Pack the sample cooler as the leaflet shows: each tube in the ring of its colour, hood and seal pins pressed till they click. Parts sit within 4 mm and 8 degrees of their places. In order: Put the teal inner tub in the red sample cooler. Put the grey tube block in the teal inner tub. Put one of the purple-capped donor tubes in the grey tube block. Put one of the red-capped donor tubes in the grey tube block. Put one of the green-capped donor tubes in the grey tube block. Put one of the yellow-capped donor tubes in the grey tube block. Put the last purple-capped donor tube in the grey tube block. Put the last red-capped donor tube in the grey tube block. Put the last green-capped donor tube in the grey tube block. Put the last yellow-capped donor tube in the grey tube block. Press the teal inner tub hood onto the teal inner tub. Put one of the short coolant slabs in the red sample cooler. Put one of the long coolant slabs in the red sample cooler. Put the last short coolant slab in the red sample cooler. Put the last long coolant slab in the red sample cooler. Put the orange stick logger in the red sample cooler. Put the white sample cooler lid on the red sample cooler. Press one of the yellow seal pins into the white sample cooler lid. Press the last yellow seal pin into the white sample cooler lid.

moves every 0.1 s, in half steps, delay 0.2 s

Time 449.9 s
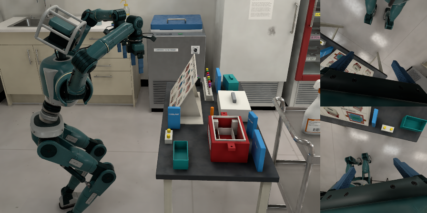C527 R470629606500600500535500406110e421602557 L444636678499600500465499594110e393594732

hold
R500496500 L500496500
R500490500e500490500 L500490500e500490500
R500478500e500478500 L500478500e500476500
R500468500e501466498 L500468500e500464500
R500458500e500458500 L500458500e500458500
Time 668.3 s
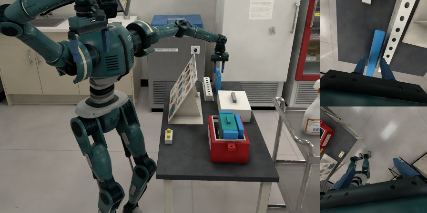C527 R444576494500600500436500423110e377550512 L593688734500600500400500508038e527607708

hold
L500500500500500500493
hold
L500500500500500500493
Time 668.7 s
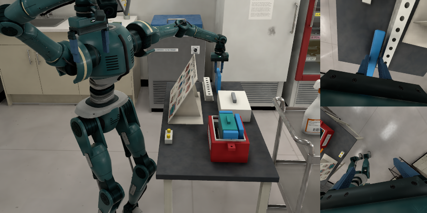C527 R444576494500600500436500423110e377550512 L593688734500600500400500508026e527607708

hold
hold
hold
L498490499
L497470496
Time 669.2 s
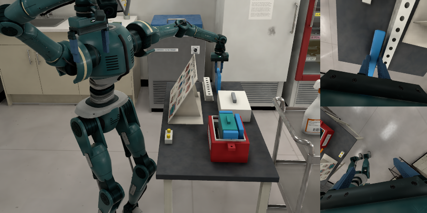C527 R444576494500600500436500423110e377550512 L593688734500600500400500508022e527607708

L496448478
L491434451e452500534
L488424427e448502536
L487424415e458506526
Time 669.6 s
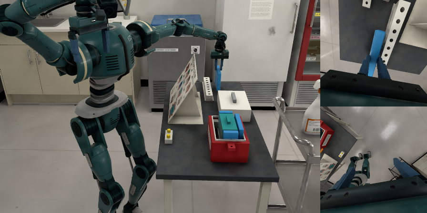C527 R444576494500600500436499423110e377550512 L592681731500600501400500508022e523606712

L483430409
L484440402
L483454397
L481468392
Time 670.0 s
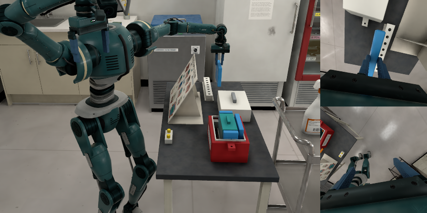C527 R444576494500600500436499423110e377550512 L589666713500600501400500508022e514607717

L481476387
L480478385
L481478383
L480478385
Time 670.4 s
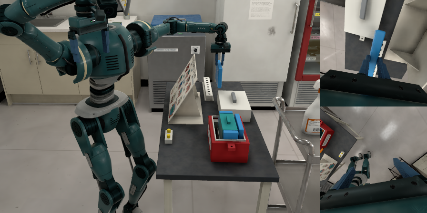C527 R444576494500600500436499423110e377550512 L585659691500600501400500508022e514606718

L480478385
L481478387
L481478387
L481478387498500499500
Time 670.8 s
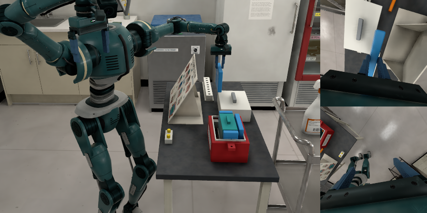C527 R444576494500600500436499423110e377550512 L581655667500600501400500508022e520605714

L480478385
L479478386
Re499500502 L481478387e556484439
L481478387
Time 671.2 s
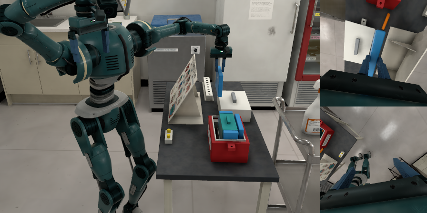C527 R444576494500600500436499423110e377550512 L576651643500600500400500508022e530604706

L481476387
L479478386
L479476386
L481478387
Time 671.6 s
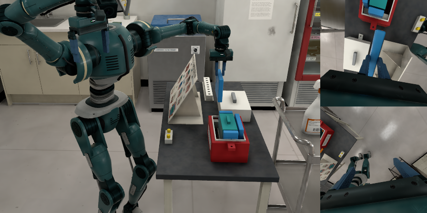C527 R444576494500600500436499423110e377550512 L572647620500600501400500508022e541600691

L481478387e533476404
L479476386
L478478388
L478484388
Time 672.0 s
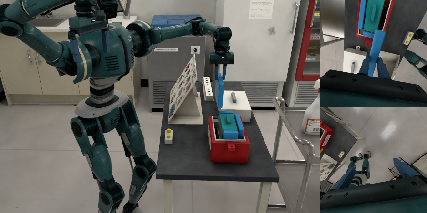C527 R444576494500600500436499423110e377550512 L568643597500600501400500508022e550597672

L481498392
L483518400
L486534426
L493540461
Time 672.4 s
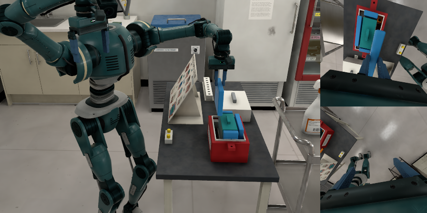C527 R444576494500600500436499423110e377550512 L563642573500600501400500508022e553594650

L500530487
L501514498
L500502500
hold
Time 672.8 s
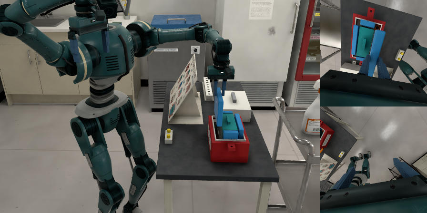C527 R444576494500600500436499423110e377550512 L562649566500600501400500508022e553597641

hold
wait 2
Re496492496 L499514502
L498532504499502497500
L498548504
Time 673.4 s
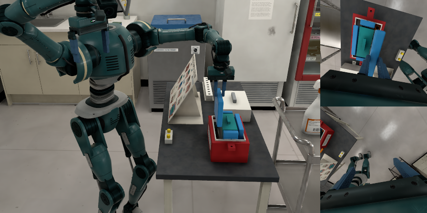C527 R444576494500600500436500423110e377550512 L562649566500600500400500508022e553597641

L499554502
L500556500
L500556500501500503500
L499556502500500504500
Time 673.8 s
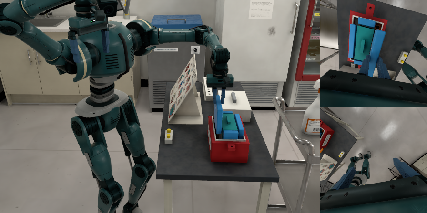C527 R444576494500600500436500423110e376549512 L562660566501600500400501509022e553600641

L500556500500500504500
L500556500
L498552499501500498500
L499542502
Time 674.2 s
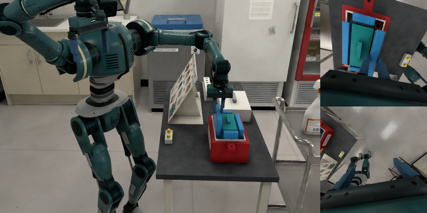C527 R444576494500600500436500423110e376549512 L562672566499600500400499509022e553606641

L499528502499500497500
L500514500
hold
hold
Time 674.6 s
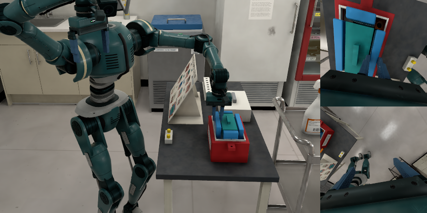C527 R444576494500600500436500423110e376549512 L561681566500600500400500509022e552610640

hold
hold
L500500500500500500511
hold
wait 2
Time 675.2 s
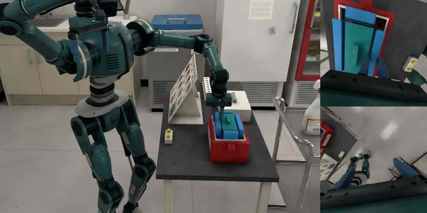C527 R444576494500600500436500423110e376549512 L562681566500600500400500509022e552611640

L499490502
L499472502
L501454507500500500507
L503446520499500502500
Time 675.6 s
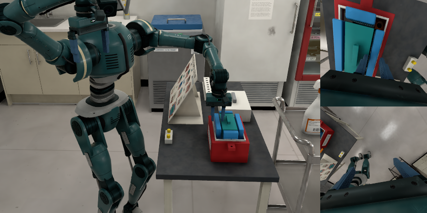C527 R444576494500600500436500423110e376549512 L561680566500600500400500509033e552610640

L506450541498500504500
L510462568497502505500
L509476588499504506500
L512482596496504507500
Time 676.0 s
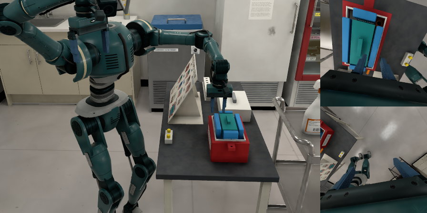C527 R444576494500600500436500423110e376549512 L562670570499600499400499509040e553606645

L512484596496504507500
L511486598498504508500
L511498593498502508500
L510518586495502506500
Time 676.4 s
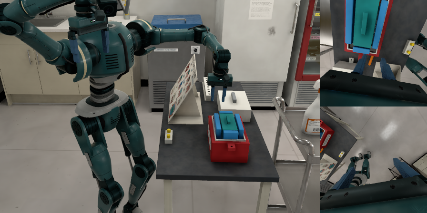C527 R444576494500600500436500423110e376549512 L565666589495600497401495511040e552604665

L510540574494502504500
L507558562495502502500
L503570547496500500500e484510532
L498574530e490508520
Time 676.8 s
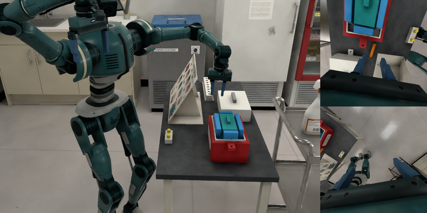C527 R444576494500600500436500423110e376549512 L567669607490599493401491514040e547606682

L494572517
L490572511
L487574507
L488576505
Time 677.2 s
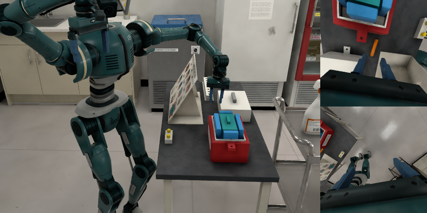C527 R444576494500600500436500423110e377550512 L567684614490599491401492514040e544608686

L491568504
L493552505
L494532504
L497516501
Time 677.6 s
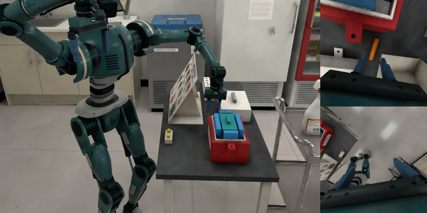C527 R444576494500600500436500423110e377550512 L564699616490599491401491513040e545613685

hold
hold
hold
hold
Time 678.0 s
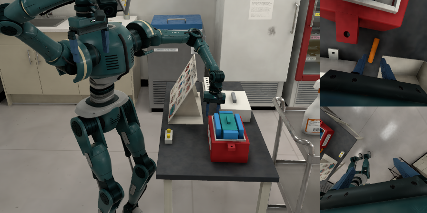C527 R444576494500600500436500423110e377550512 L564703616490599491401492514040e545614684

L500512500499500502496
L499526502
L499536502
L501538503
L499534502
L499528502
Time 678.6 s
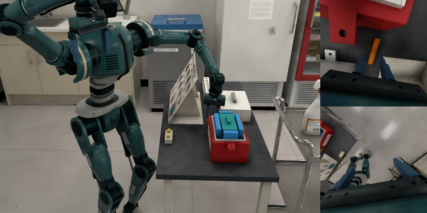C527 R444576494500600500436500423110e377550512 L564708616489599491401491513036e545616683

L500524500
L500520500
L500512500
L500504500
